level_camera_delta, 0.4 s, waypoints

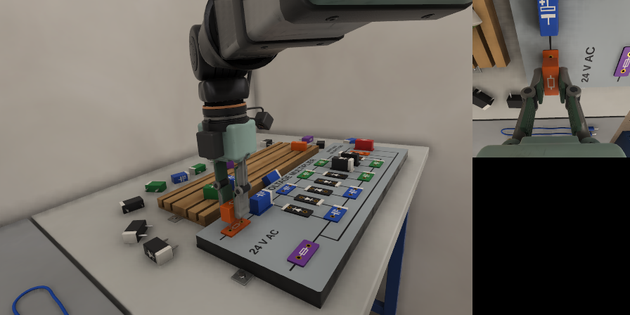R -21 195 378, 0 100 0, 77 0 -64, 19. Base. Camera 256, -3 30 95, 100 9 0

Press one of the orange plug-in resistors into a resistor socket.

R500508501500500500481
